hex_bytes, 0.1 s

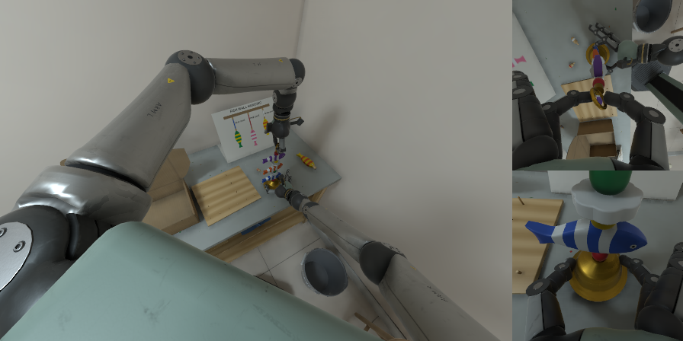R 93 779 528, -42 49 77, 84 -11 53, 64, tips 0 -42 146, 23 103 128, 0 39 147, -23 103 128. L 91 520 535, -1 100 -1, 23 0 -97, 10, tips 0 17 130, 23 -100 131, 0 -11 131, -23 -102 129. Base. Head 23 52. Camera 808, 0 79 62, 100 0 0

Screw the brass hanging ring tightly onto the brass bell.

8008008008008008009CE800800800800800800800800800800800800800800800800800800FB48007DC7E880081280C8008537D2800811810800800800800800
